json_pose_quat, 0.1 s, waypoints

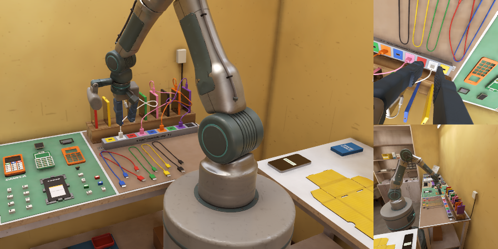R 467 302 118, 25 5 -97, -38 93 -4, 28. Base. Camera -764 212 622, 91 -11 -39, -11 -99 3
{"arm": {"position": [0.467, 0.302, 0.118], "rotation": [0.128, -0.193, 0.973, 0.003], "gripper": 0.028}, "base": [0.000, 0.000, 0.000]}

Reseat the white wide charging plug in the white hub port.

{"arm": {"position": [0.463, 0.305, 0.079], "rotation": [0.133, -0.191, 0.972, 0.013]}, "base": [0.000, 0.000, 0.001]}
